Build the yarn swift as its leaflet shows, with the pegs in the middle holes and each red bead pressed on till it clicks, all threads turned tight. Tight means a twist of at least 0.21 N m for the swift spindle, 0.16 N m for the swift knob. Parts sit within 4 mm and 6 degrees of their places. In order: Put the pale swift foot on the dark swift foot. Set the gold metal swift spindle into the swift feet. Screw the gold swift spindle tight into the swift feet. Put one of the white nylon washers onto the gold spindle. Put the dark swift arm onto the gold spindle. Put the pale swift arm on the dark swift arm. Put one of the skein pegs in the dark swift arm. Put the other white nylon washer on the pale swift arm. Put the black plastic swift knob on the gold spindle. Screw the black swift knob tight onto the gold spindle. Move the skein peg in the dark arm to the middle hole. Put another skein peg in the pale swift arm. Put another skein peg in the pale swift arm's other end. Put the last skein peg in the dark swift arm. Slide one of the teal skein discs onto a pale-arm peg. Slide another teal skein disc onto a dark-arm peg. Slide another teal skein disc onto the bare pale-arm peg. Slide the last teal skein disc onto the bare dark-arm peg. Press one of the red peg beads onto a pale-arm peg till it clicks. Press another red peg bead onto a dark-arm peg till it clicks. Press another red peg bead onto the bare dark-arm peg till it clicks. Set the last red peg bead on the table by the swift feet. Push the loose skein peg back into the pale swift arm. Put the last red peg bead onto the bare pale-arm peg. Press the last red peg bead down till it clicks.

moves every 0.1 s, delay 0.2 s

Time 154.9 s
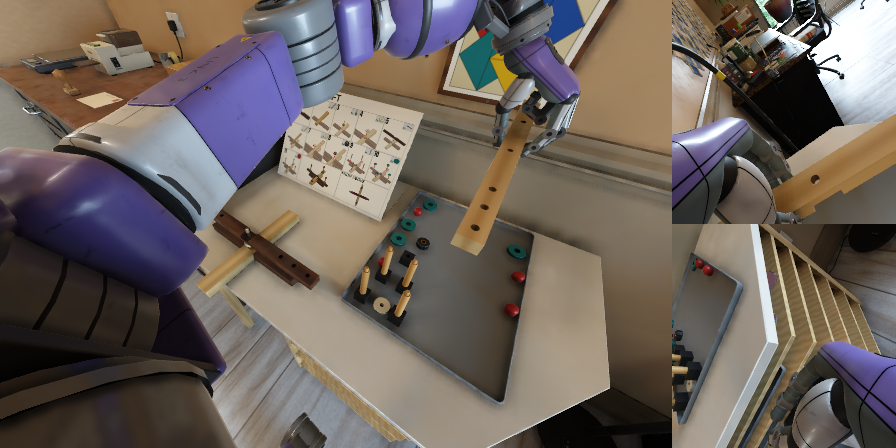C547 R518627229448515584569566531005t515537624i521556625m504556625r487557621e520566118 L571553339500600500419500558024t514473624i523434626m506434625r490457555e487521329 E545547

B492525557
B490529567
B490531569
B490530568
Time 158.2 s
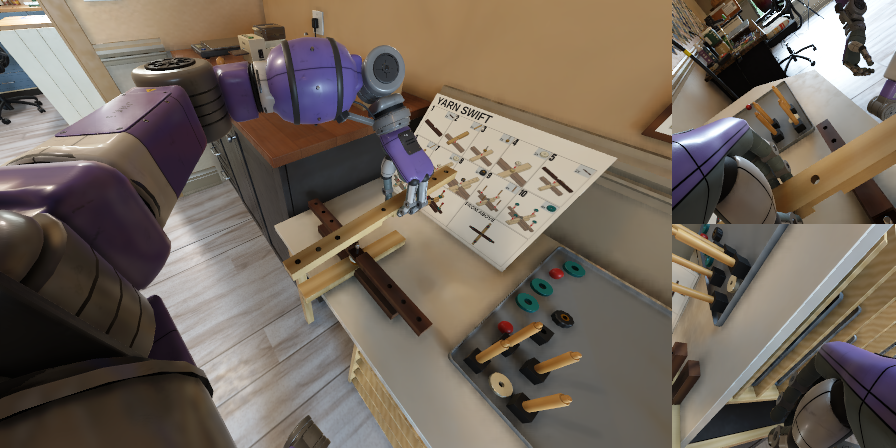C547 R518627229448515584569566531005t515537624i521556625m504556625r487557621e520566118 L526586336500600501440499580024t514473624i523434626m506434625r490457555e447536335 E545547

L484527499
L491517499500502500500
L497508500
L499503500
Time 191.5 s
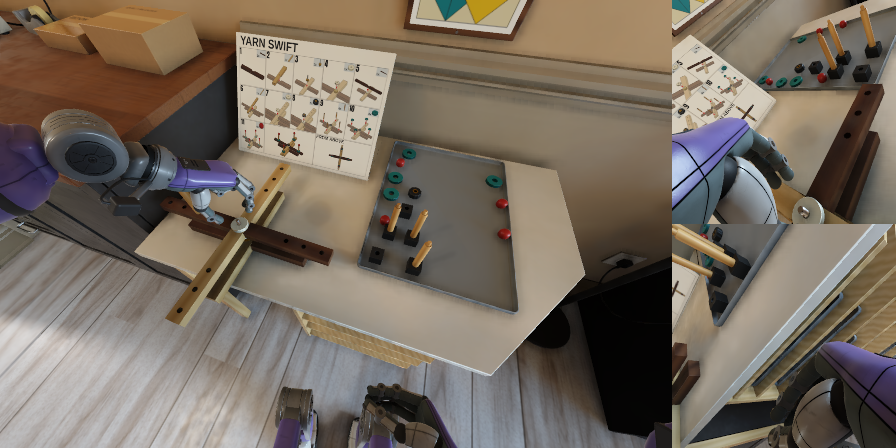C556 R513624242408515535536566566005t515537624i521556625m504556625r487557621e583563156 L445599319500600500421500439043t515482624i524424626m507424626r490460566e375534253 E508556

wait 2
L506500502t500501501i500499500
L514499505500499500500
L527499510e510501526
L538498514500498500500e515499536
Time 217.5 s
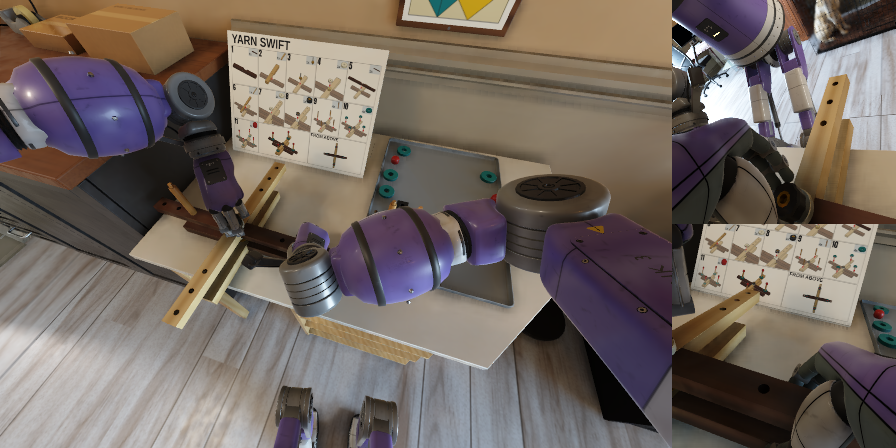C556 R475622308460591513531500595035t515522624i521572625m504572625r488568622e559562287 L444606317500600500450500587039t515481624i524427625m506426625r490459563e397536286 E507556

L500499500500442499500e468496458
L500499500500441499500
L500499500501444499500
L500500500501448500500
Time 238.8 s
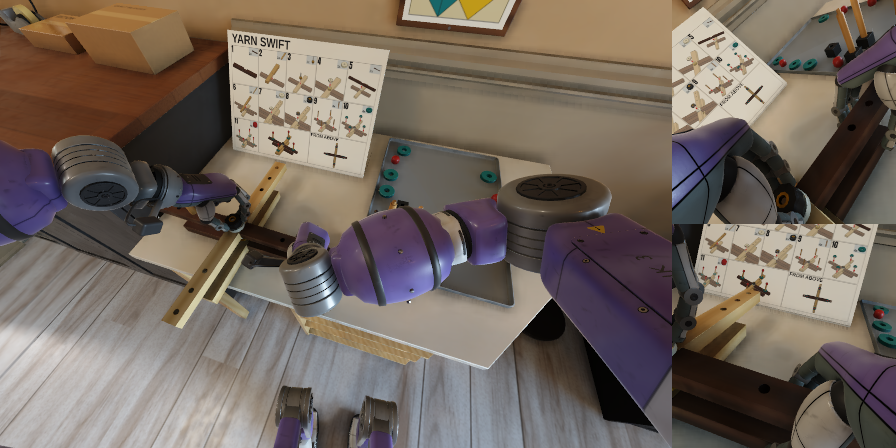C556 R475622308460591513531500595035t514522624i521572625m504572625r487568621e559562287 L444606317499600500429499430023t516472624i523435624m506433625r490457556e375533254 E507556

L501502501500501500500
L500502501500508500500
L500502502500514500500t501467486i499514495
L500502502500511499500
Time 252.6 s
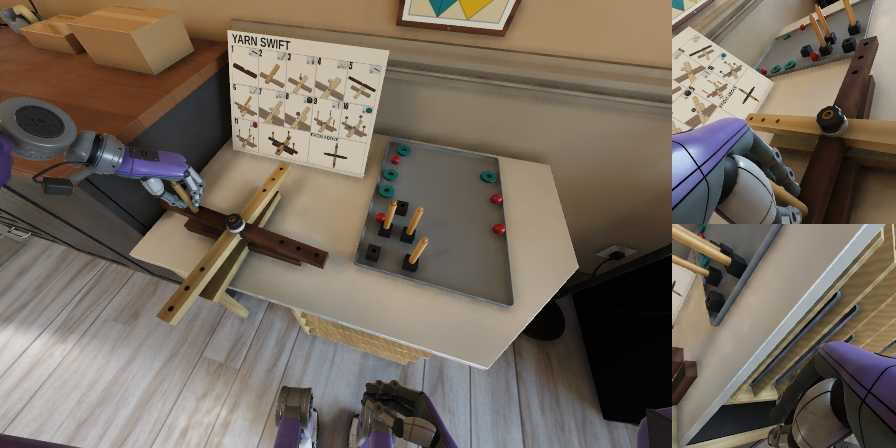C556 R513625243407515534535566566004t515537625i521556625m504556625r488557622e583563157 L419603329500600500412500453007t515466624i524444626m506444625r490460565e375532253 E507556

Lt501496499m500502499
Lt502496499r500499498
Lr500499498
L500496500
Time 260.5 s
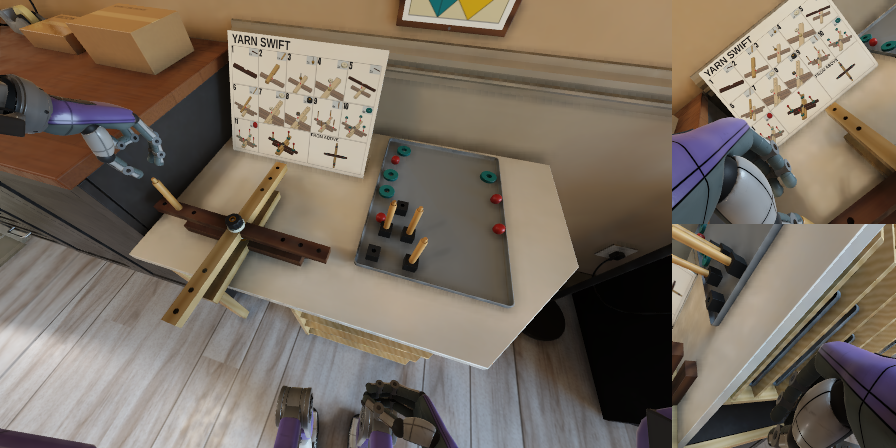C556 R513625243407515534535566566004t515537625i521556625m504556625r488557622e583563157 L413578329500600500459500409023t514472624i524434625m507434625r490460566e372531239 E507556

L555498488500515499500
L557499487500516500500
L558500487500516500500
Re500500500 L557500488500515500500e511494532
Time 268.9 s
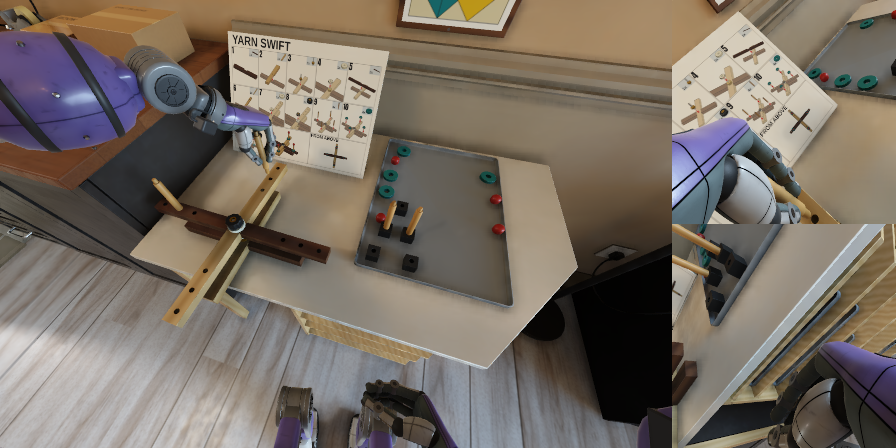C556 R513625243407515535535566566004t515537625i521556625m504556625r488557622e583564157 L456595353500600500434500425006t515464624i525445626m507442625r490457558e391533281 E507556

Lt502494499m499502499
L500502500r500501501
L500505500501500501500t501493498
L500509500
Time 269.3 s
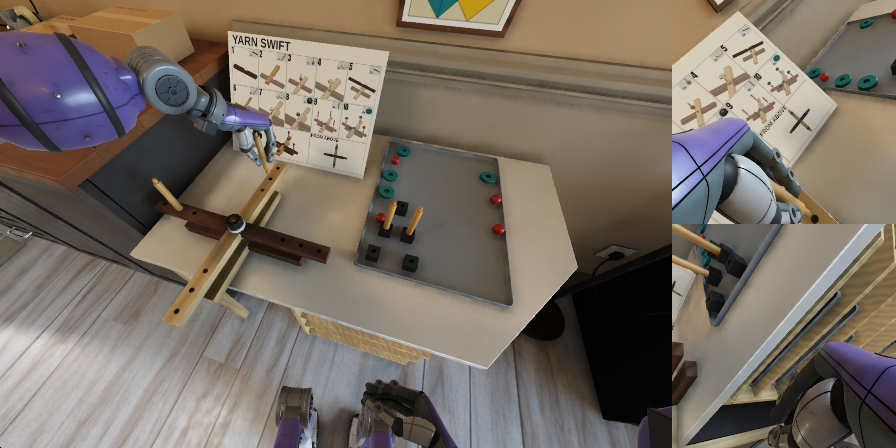C556 R513625243407515534535566566004t515537625i521556625m504556625r488557622e583564157 L456595353500600500434500425006t516465625i525445626m506443625r490457558e391533281 E507556

L501511500
L500511500
L500509500
L499506500
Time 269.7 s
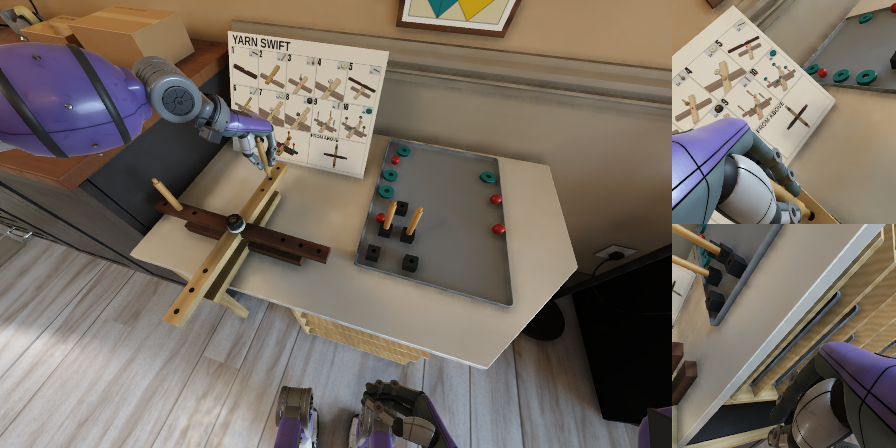C556 R513625243407515534535566566004t515537625i521556625m504556625r488557622e583564157 L457598353499600501434500425006t516464625i525445626m506443625r490458559e392534281 E507556

L500506500t501493498
L500505501
L500504501m500503499
hold
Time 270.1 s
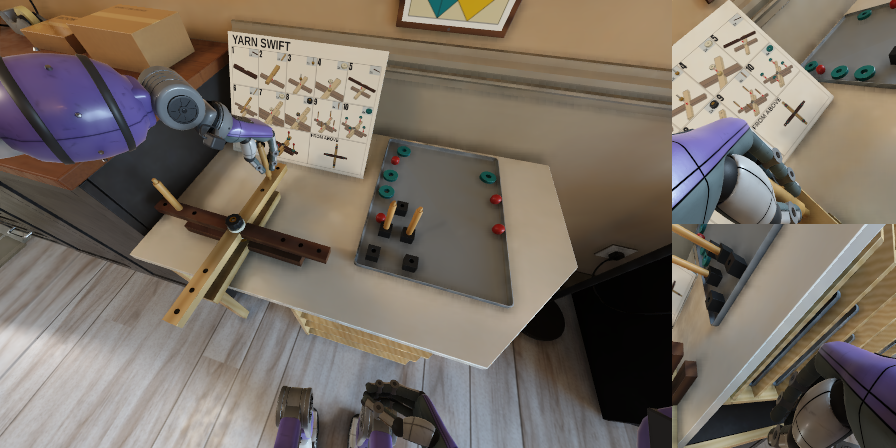C556 R513625243407515535535566566004t515537625i521556625m504556625r488557622e583564157 L457601353499600501434500425005t516464625i525445626m506443625r490458559e392535281 E507556

Lt501492498
Lr500500499
hold
L500500500
L500503500t500492497m500503498
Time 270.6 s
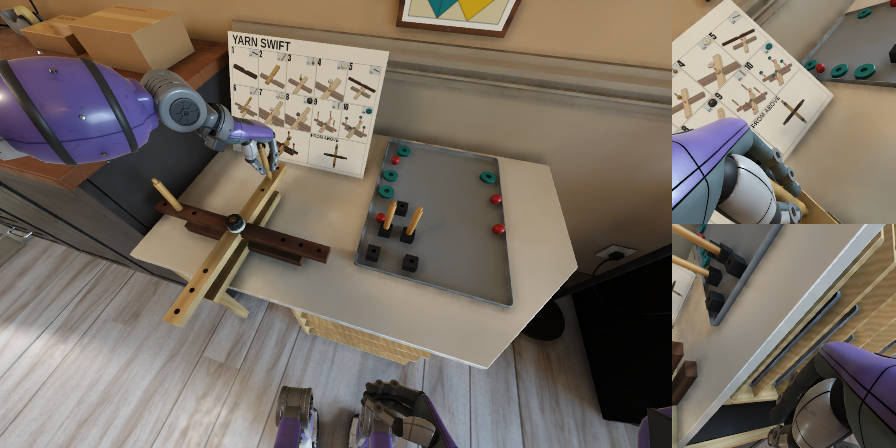C556 R513625243407515535535566566004t515537625i521556625m504556625r488557622e583564157 L457602353499600501434500425005t516464625i525445626m506443625r490458558e392536281 E507556

L500505500r500499500
L500506500
L500505500
hold
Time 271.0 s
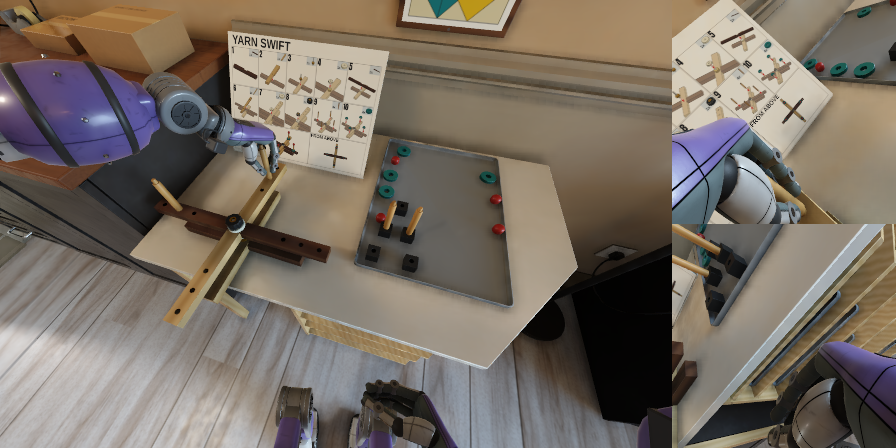C556 R513625243407515535535566566004t515537625i521556625m504556625r488557622e583564157 L457603353499600501434500425005t515464624i525445626m506443625r490458558e392536282 E507556

hold
hold
Lt500496499i499503499m500502499
Lt500500501i500501500m500501500
Lt500501500i500499500m500499500
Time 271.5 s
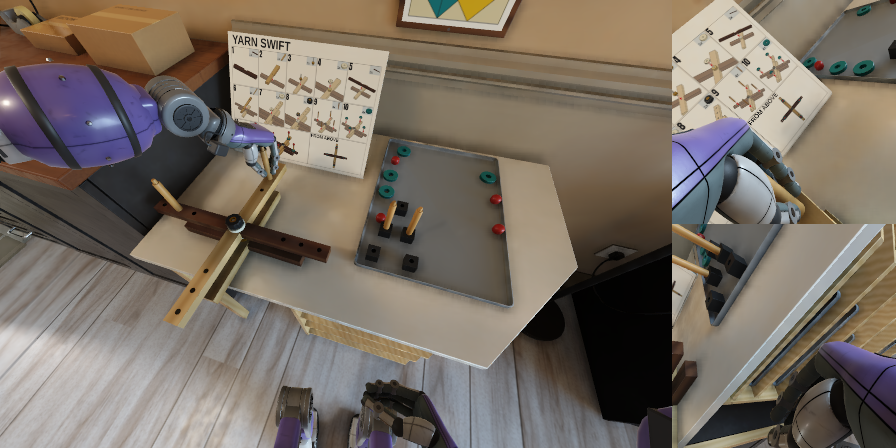C556 R513625243407515535535566566004t515537625i521556625m504556625r488557622e583564157 L456604353499600501434500425005t515464624i525445626m506442625r490457558e393537282 E507556

Lt500501500i500498500m500498500
Lt500502499i500497500m500497500
Li500497500m500497500
hold
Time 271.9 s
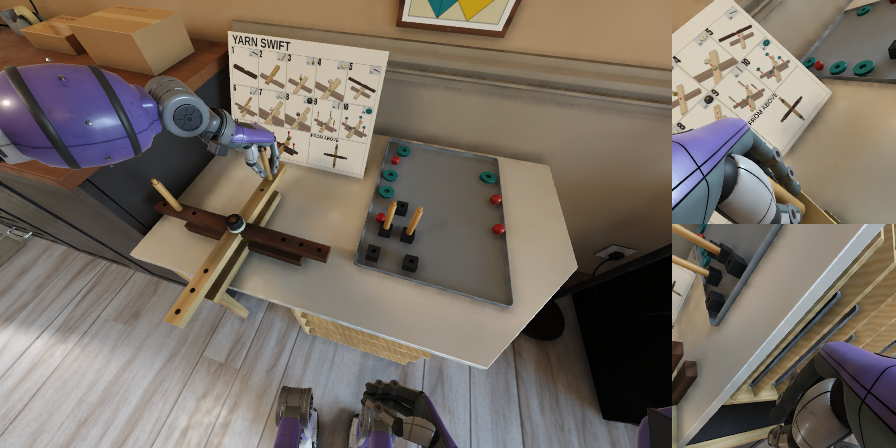C556 R513625243407515535535566566004t515537625i521556625m504556625r488557622e583564157 L457604353499600501434500425009t515466625i525443626m506441625r490457558e393537282 E507556

Li499497500m501500500r500501503
L500499500t500505500i499494499m500496500r500501505
L500496500m500496500r500502506
L500486500i500496500r500501505
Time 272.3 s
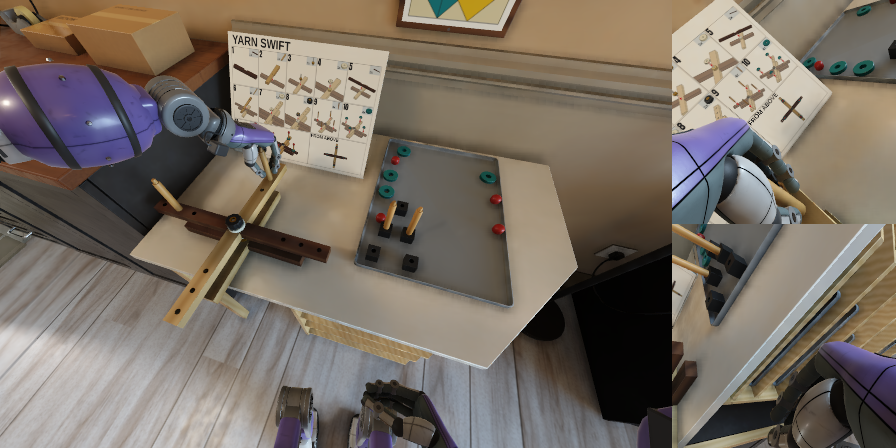C556 R513625243407515535535566566004t515537625i521556625m504556625r488557622e583564157 L457604353499600501434500425013t515467624i524440626m506439625r490458559e393537282 E507556

L500473500r500501503
L500461500e496484497
L500453500499500500500r500500501e497482498
L500455500e498483498
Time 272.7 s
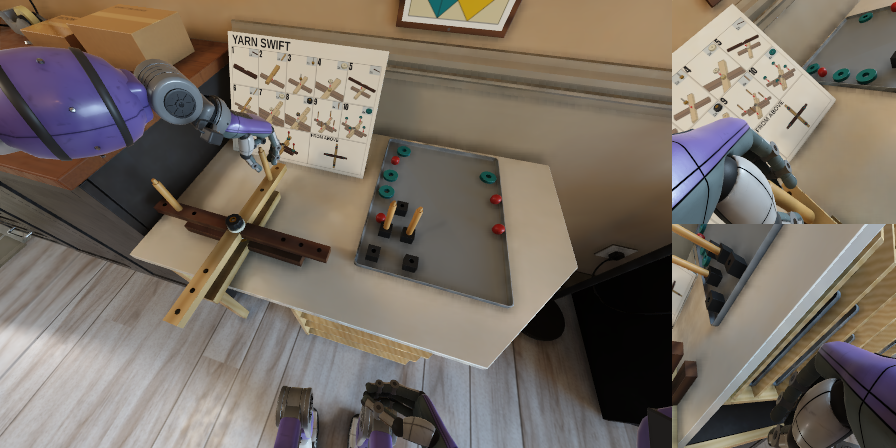C556 R513625243407515535535566566004t515537625i521556625m504556625r488557622e583564157 L457597353499600501434500425022t515472624i524435626m506435625r490460565e392535281 E507556

L500466500
L500479500
L500492500
hold
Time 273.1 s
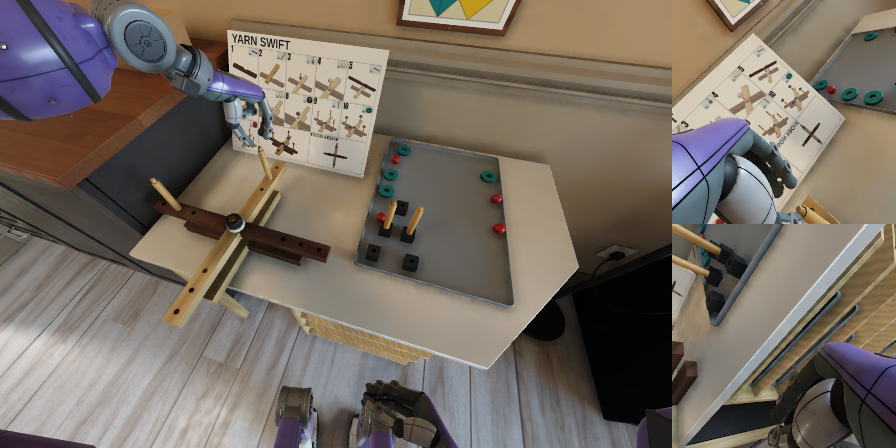C556 R513625243407515535535566566004t515537625i521556625m504556625r488557622e583563157 L457580353499600501434500425022t515472624i524435626m506435625r490459566e391528280 E507556

hold
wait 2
L506500497t500501500i500499500m500499500
L514499494500501499500
L526498489500502499500
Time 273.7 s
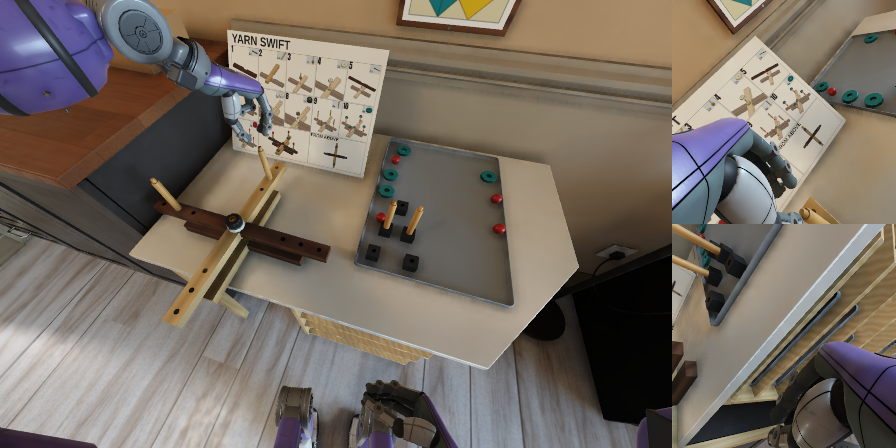C556 R513625243407515535535566566004t515537625i521556625m504556625r488557622e583563157 L457579353499600500434500425022t515472624i524435626m506435625r490459566e391527280 E507556

L536498485500503500500
L543498482500503500500e514495514
L547499481500503500500e519492517
L549501480500504500500
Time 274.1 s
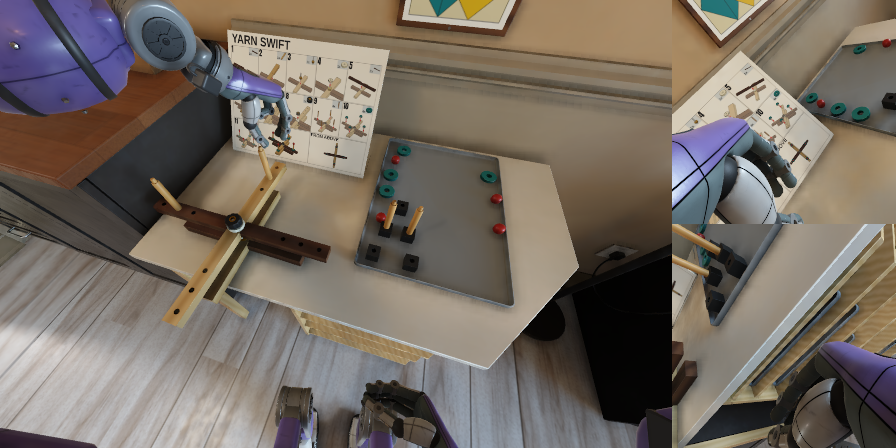C556 R513625242407515534535566566004t515537625i521556625m504556625r488557622e583563157 L468578348500600500431500427024t515473624i524434626m506434625r490459566e393527282 E507556

L550502479500504500500
L548506479499503500500
L548506479500503500500
L549508479500504499500e531500519
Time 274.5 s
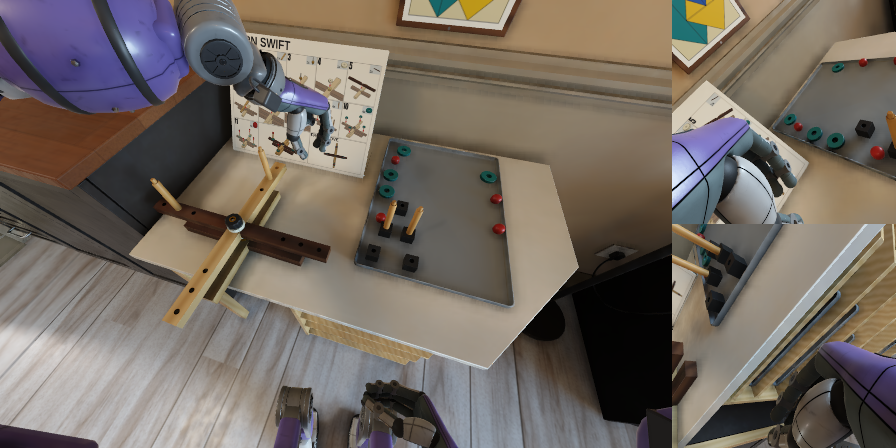C556 R513625243407515535535566566004t515537625i521556625m504556625r488557622e583563157 L489579340500600500428500431024t515473624i524434626m506434625r490459566e402525290 E507556

L548510480500504499500e533501518
L548512480500504500500e538504518
L546514481500503500500e538507516
L542515483500503500500e536508513
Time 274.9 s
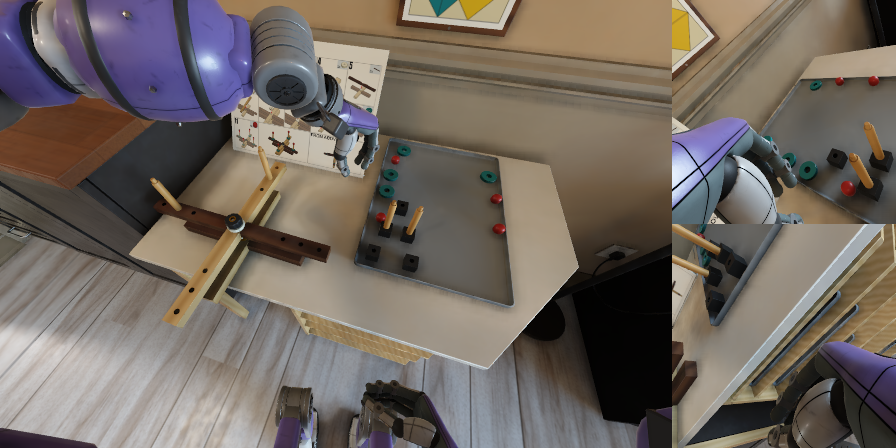C556 R513625243407515535535566566004t515537625i521556625m504556625r488557622e583563157 L511583330500600500424500435024t515473624i524434626m506434625r490459566e419526300 E507556

L536516485e532510510
L523513490500502499500e520509505
L512511494
L505506498
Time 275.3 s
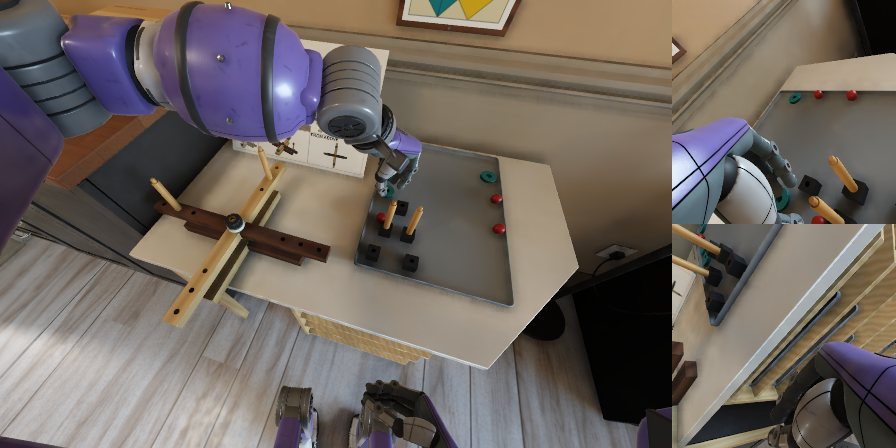C556 R513625243407515535535566566004t515537625i521556625m504556625r488557622e583563157 L525589324500600500422499437024t515473624i524434626m506434625r490459566e430528304 E507556

L502503499
hold
hold
hold
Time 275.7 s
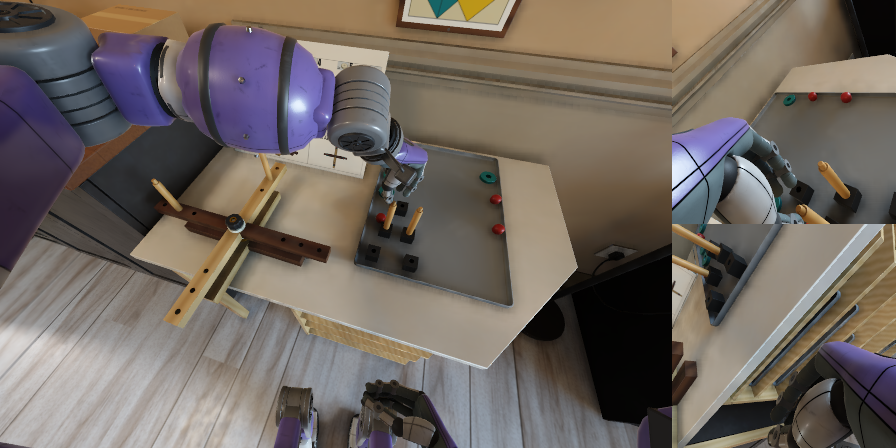C556 R513626243407515535535566566004t515537625i521556625m504556625r488557622e583564157 L527591324500600499422500438024t515473624i524434626m506434625r490459566e433531305 E507556

L500503500
L500508500
L499517500
L499525500
L500530500
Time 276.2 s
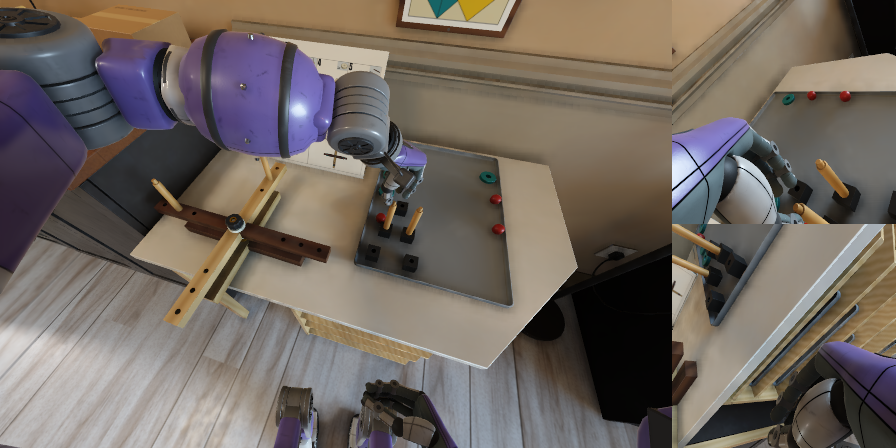C556 R513626243407515534535566566004t515537625i521556625m504556625r488557622e583564157 L527593324501600500422500438024t515473624i524434626m506434625r490459566e433532305 E507556

L500533499e504518500
L500531499501500500500
L500528500t500498500i500503500m500502500
L500520500t501497500
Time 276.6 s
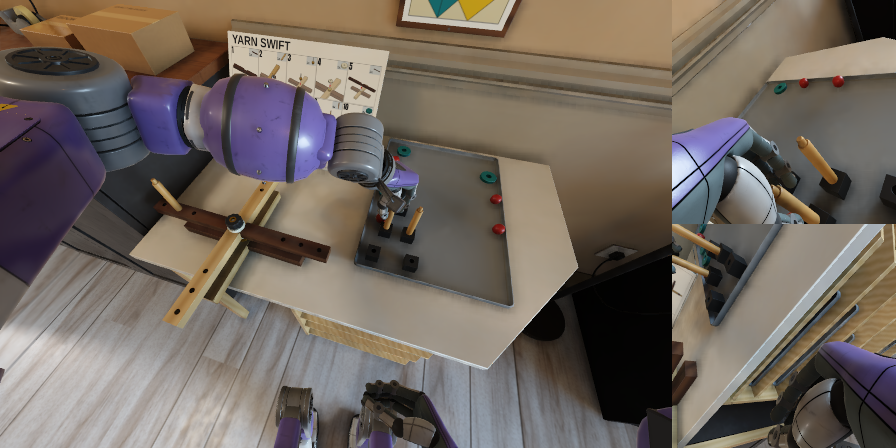C556 R513625242407515534535566566004t515537625i521556625m504556625r488557622e583563157 L527605323500600499422500438024t515473624i524434626m506434625r490459566e434538304 E507556

L500513500t501493499i499504499m500503499r500500497
Lt500501500i500501500m500501500r500501500
Lt500497499i499502499m500502499r500500499
Lt500502501i500499501m500500501r500500502
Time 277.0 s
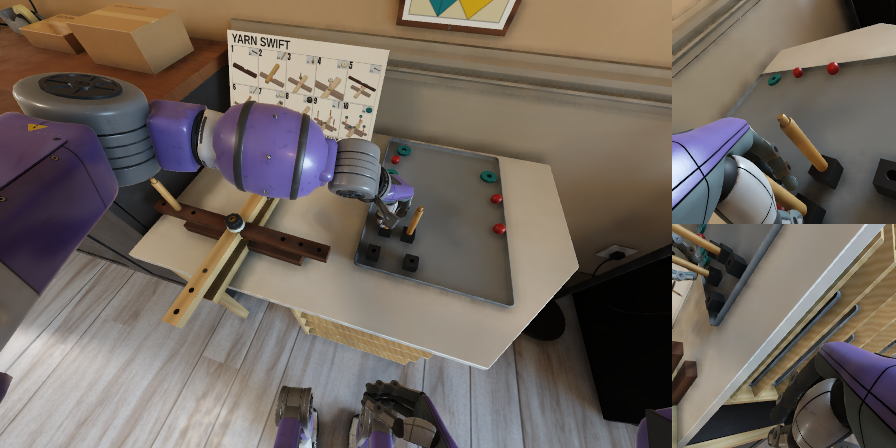C556 R513625242407515535535566566004t515537625i521556625m504556625r488557622e583563157 L527612323500600500422500438017t515468624i524437625m506436625r490459564e435544304 E507556

Lt500498501i500504500m500504500
Lt500498501
Lt500496500i500506500m500505500
Lt500495500i500505500m500504500
Lt500495500i500505500m500504500
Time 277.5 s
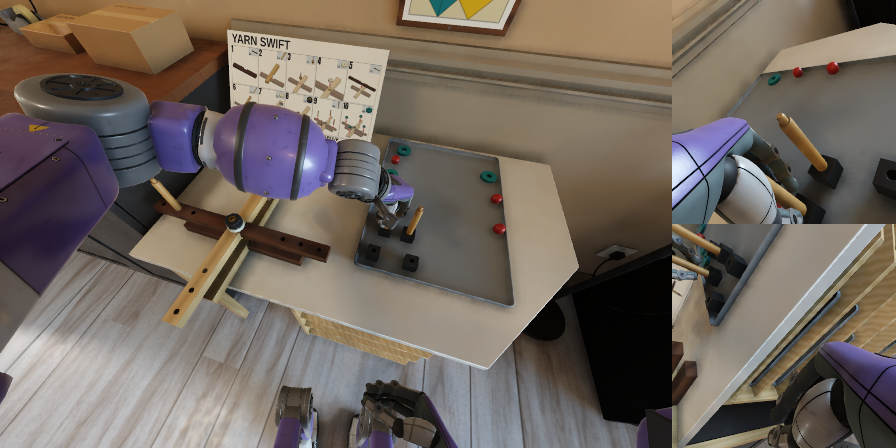C556 R513625242407515535535566566004t515537625i521556625m504556625r488557622e583563157 L527612323500600500422500438014t515468625i524440625m506439625r490460566e435544304 E507556

Lt499500500i500505500m500505500
Lt500497499i500502499m500501499
Lt500492497i499504498m500502498r500500498
Lt501490497i499502498r500500497
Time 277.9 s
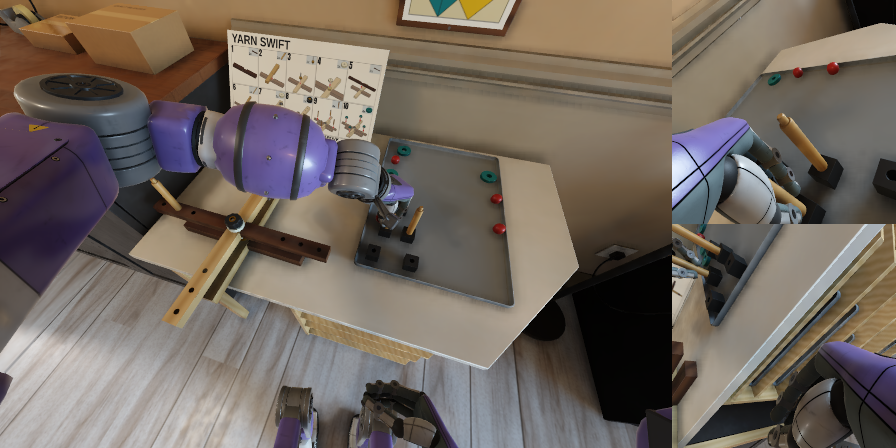C556 R513625243407515535535566566004t515537625i521556625m504556625r488557622e583563157 L527612323500600500422501438007t515466625i524444626m506443626r490460566e435544304 E507556

Li499504499m500503499
Lm500504499r500500497
Lr500500497
Li499505498
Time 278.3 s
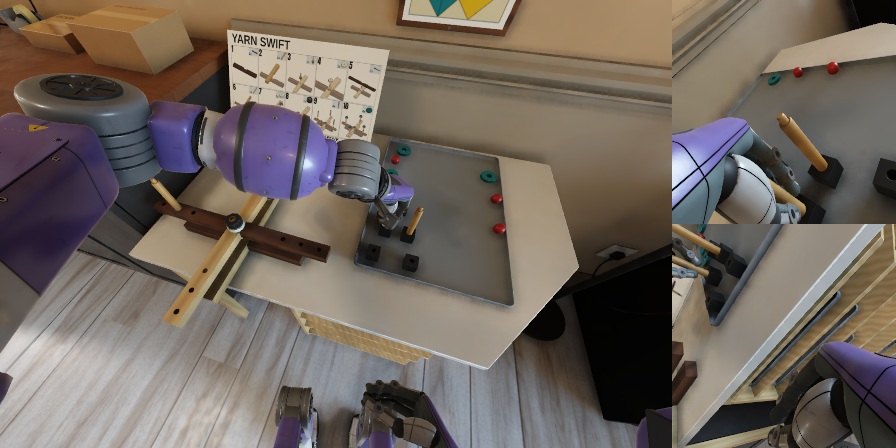C556 R513625242407515534535566566004t515537625i521556625m504556625r488557622e583563157 L527612323500600500422500438006t515464624i524444626m506442625r490460564e435544304 E507556

L500496500r500500497
L500490500
L497480499500501500500
L492470497500502500500r500499498e488479500
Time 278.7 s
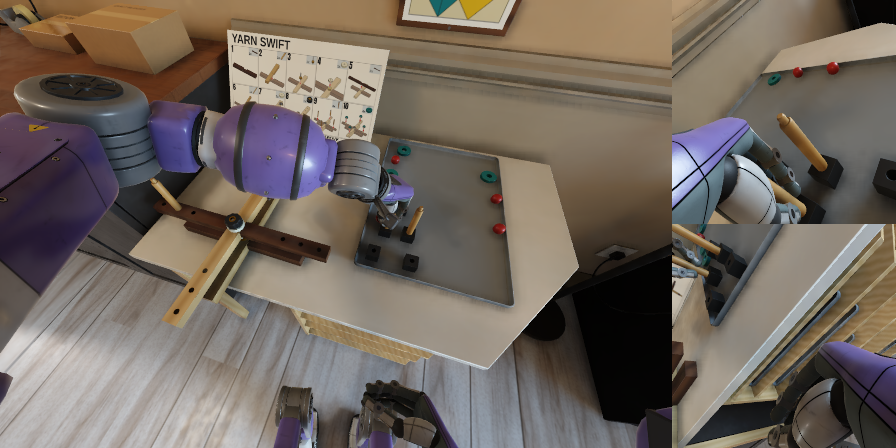C556 R513625242407515534535566566004t515537625i521556625m504556625r488557622e583563157 L527611323500600500422500438006t515464624i524445626m506443625r490460560e435543304 E507556

L482468493500505500500e480473498
L470471487500508501500e467474493
L459480482499510501500
L453484480499512500500
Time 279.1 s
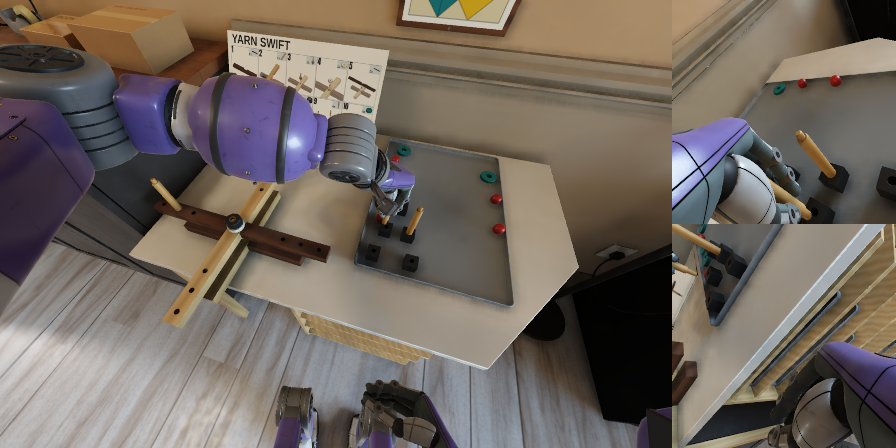C556 R513625243407515535535566566004t515537625i521556625m504556625r488557622e583563157 L524601322501600501420501441006t515464624i524445625m506443625r490459558e430536304 E507556

L450488479499513500500
L449489479500514500500
L449491478500514500500e452488465
L448492478499514501500
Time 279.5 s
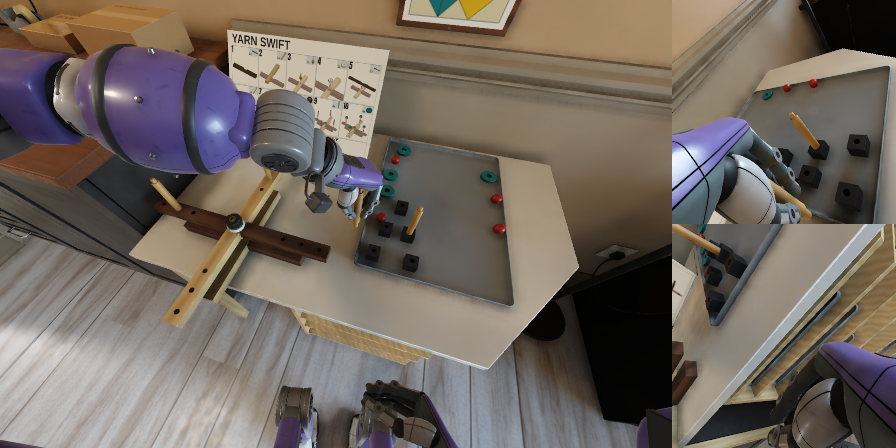C556 R513625242407515534535566566004t515537625i521556625m504556625r488557622e583563157 L505594314500600501411501454006t515464624i524445625m506443625r490459557e410530296 E507556

L449494479499513501500t502492498r500499500
L447495478499514501500
L447496478499514500500
L448497478499514500500
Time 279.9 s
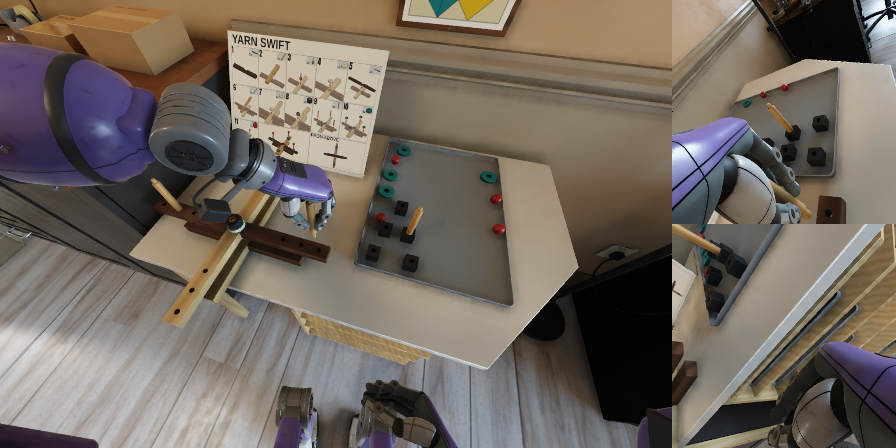C556 R513625243407515534535566566004t515537625i521556625m504556625r488557622e583563157 L484591305500600501404500472006t515464624i524445625m506443625r490458557e391527280 E507556

L449499478499514500500
L448501478499514501500
L447502478499514501500
L448503478500514501500
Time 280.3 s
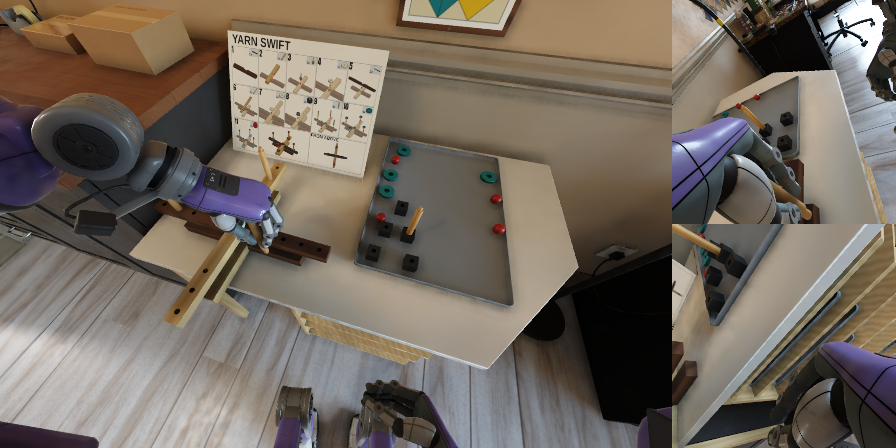C556 R513625243407515534535566566004t515537625i521556625m504556625r488557622e583564157 L463589296501600501400501491006t516464624i524445625m506443625r490458557e377530258 E507556

L451505479499513500500
L455507481499512500500e496507463
L464509486499509501500e499507473
L478508492499506501500
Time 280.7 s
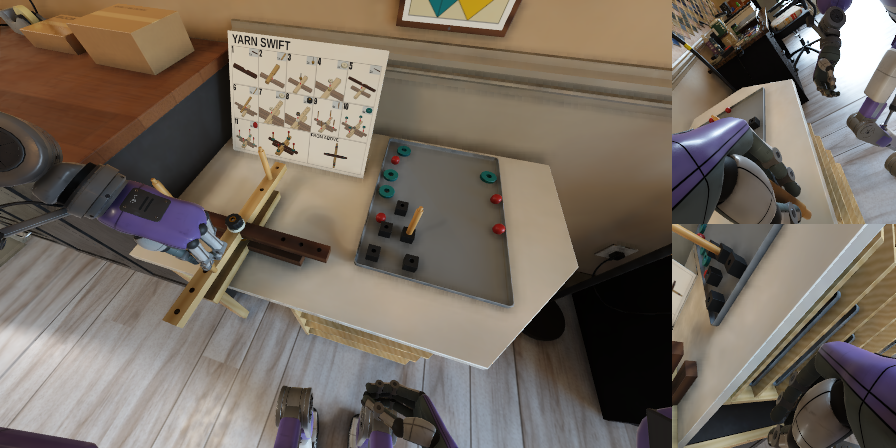C556 R513625243407515534535566566004t515537625i521556625m504556625r488557622e583564157 L442590287501600501401501510006t516464624i524445625m506443625r490458557e372533237 E507556

L488506496
L495505498
L498502499500501501500
hold
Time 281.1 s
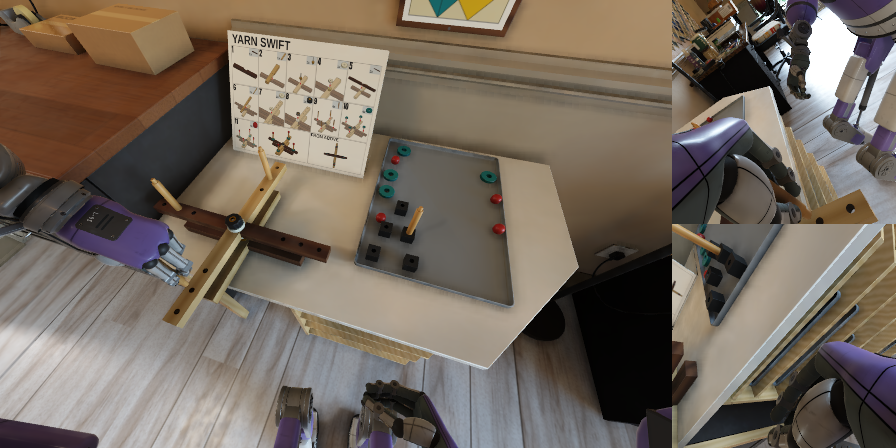C556 R513625243407515535535566566004t515537625i521556625m504556625r488557622e583563157 L432593283501600500402501520006t516464624i524445625m506443625r490458557e371534229 E507556

hold
hold
L500503500
L501505500
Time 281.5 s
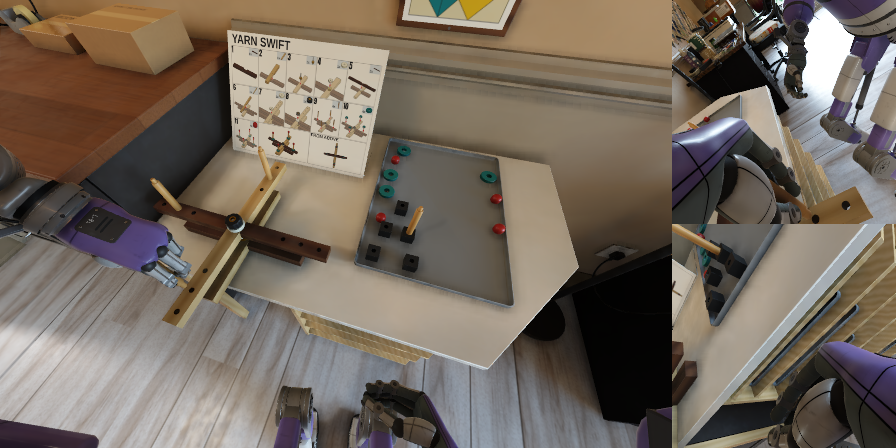C556 R513625243407515535535566566004t515537625i521556625m504556625r488557622e583563157 L431594283500600500402500520006t516464624i524445625m506443625r490458557e371534229 E507556

L501509499
L501511499
L501510500
L501508500
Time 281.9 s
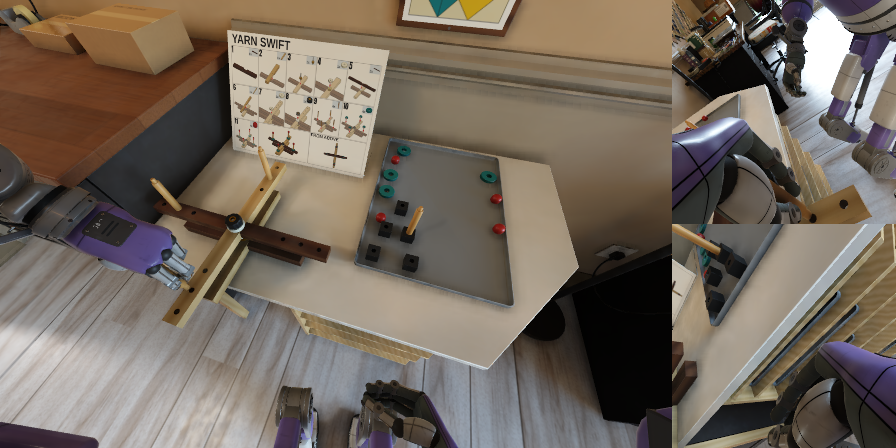C556 R513625243407515535535566566004t515537625i521556625m504556625r488557622e583563157 L432596282500600500402500520006t516464624i524445625m506443625r490458557e371534230 E507556

L500507500
L500506500
L500505500
L500503500
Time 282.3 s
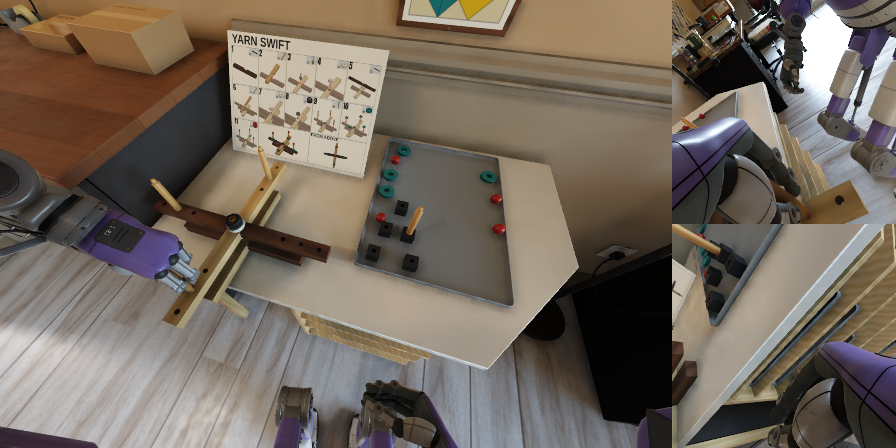C556 R513625243407515535535566566004t515537625i521556625m504556625r488557622e583563157 L432600282500600500402500520006t516464624i524445625m506443625r490458557e371534231 E507556

L500502500
hold
hold
hold
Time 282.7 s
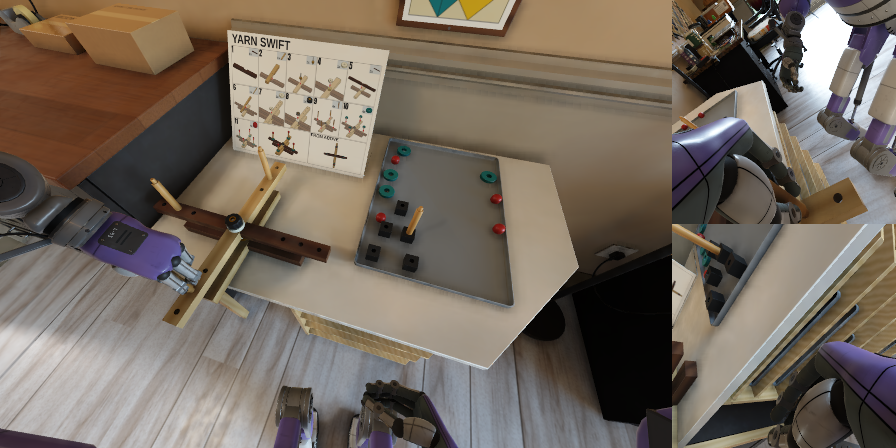C556 R513625243407515535535566566004t515537625i521556625m504556625r488557622e583563157 L432601283500600500402500520006t516464624i524445625m506443625r490458557e371534231 E507556

L500502500
L500505500
L500506500
L500505500
L500503500
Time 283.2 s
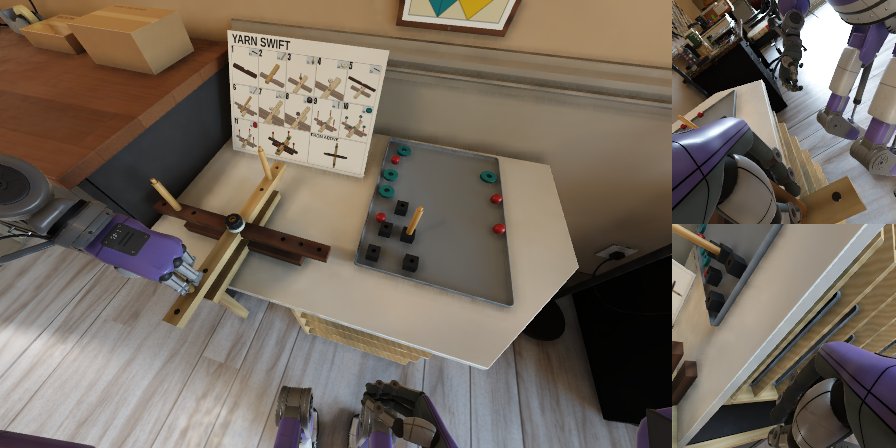C556 R513625243407515535535566566004t515537625i521556625m504556625r488557622e583563157 L432602282500600500402500520006t516464624i524445625m506443625r490458557e371534232 E507556

hold
hold
hold
Lt501496499i499502499m500502499
Lt499500500i500501500m500501500
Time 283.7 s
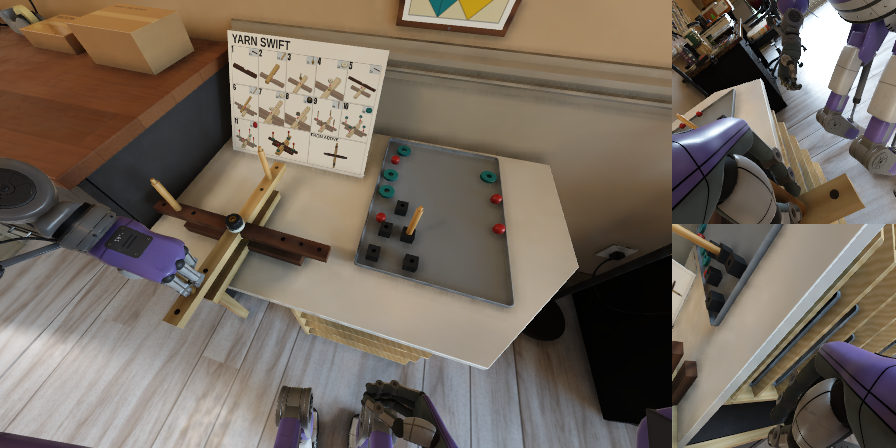C556 R513625243407515535535566566004t515537625i521556625m504556625r488557622e583563157 L432603282500600500402500520006t516464624i524445625m506443625r490458557e371534232 E507556

Lt500501500i500499500m500499500
Lt500502500i500498500m500498500
Lt500502500i500497500m500497500
Lt500502500m500497500
